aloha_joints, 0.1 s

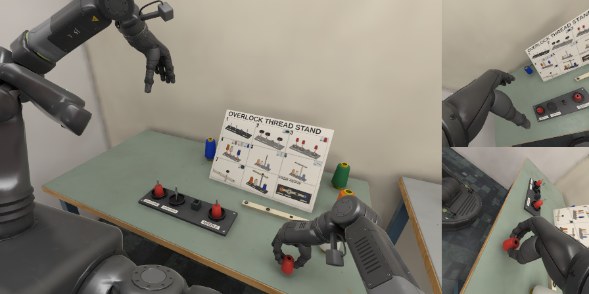R joints 76 96 -63 105 127 -74 -73, 388 -417 789, 0 0 -100, 23 97 0, 21, tips 15 29 124, 25 65 126, 7 64 125, -10 41 59, -21 40 53. L joints 151 8 -81 65 -86 102 -122, 517 -6 1180, 0 0 -100, -100 0 0, 96, tips 15 12 123, 21 -106 124, 4 -106 125, -13 -107 122, -28 -104 102. Torso joints 123. Base. Camera -48 -371 1333, 84 28 -47, 32 -95 1
[2.627, 0.146, -1.420, 1.138, -1.508, 1.787, -2.130, 1.00, 0.015, 0.012, 0.123, 0.021, -0.106, 0.124, 0.004, -0.106, 0.125, -0.013, -0.107, 0.122, -0.028, -0.104, 0.102, 1.331, 1.670, -1.104, 1.828, 2.217, -1.297, -1.272, 0.21, 0.015, 0.029, 0.124, 0.025, 0.065, 0.126, 0.007, 0.064, 0.125, -0.010, 0.041, 0.059, -0.021, 0.040, 0.053, 0.123, 0.000, 0.000, 0.000]

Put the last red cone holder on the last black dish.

[2.627, 0.145, -1.420, 1.138, -1.509, 1.787, -2.130, 1.00, 0.015, 0.012, 0.123, 0.021, -0.106, 0.124, 0.004, -0.106, 0.125, -0.013, -0.107, 0.122, -0.028, -0.104, 0.102, 1.347, 1.597, -1.047, 1.951, 2.165, -1.288, -1.119, 0.06, 0.017, 0.050, 0.118, 0.023, 0.054, 0.123, 0.006, 0.054, 0.122, -0.010, 0.041, 0.057, -0.021, 0.041, 0.052, 0.123, 0.000, 0.000, 0.000]
